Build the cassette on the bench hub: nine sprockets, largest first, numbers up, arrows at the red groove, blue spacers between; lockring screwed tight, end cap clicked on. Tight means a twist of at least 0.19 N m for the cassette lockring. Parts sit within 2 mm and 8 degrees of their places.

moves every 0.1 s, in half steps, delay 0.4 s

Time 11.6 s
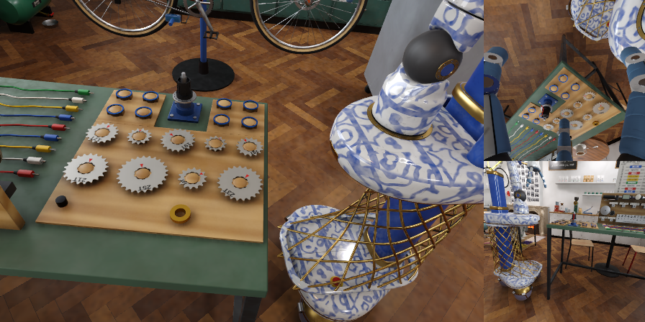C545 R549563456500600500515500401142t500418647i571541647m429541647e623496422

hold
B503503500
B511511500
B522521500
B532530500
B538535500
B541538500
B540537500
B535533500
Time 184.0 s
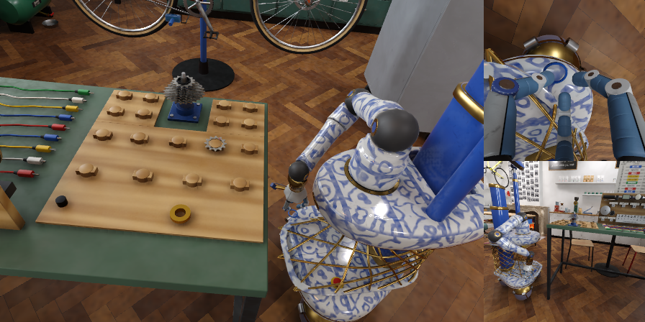C545 R577775459514598514575480562027t500477646i517510645m482511645e615661491

R500504502498580496500e512496502
R502504502498576496500
R502504500498570496500e518496500
R502504500498560498500e516494500
R502504500498548498500
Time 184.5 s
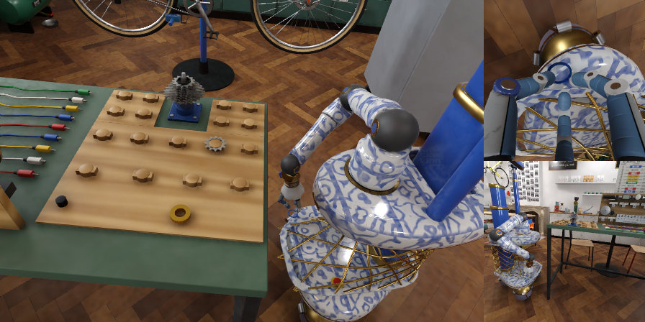C545 R578776458524597498596476484027t500478646i518511646m482511646e613660492

R502506500498528498500
R502508498
hold
hold
hold
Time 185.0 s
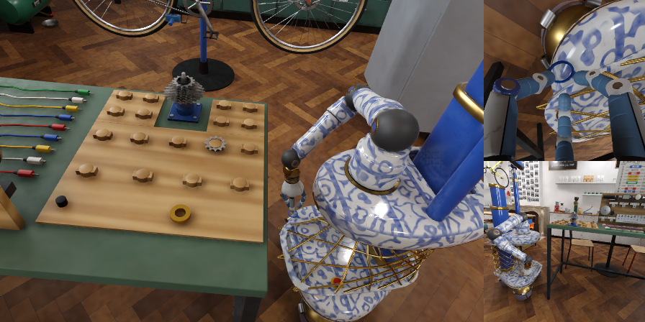C545 R578777458521596483569473433029t500478646i519511646m480512646e617659492

R500502500
R500508500
R500510498e490502500
R500510498e486498502
R498512500e484498502
R498512500e484498502
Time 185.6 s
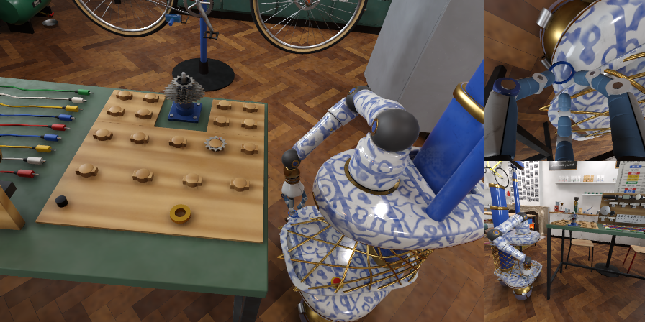C545 R578778458521596481567472431029t500478646i519511646m480512646e618660491

R500510500e488498502
R500506500
R498504500
R498504500
R500504500
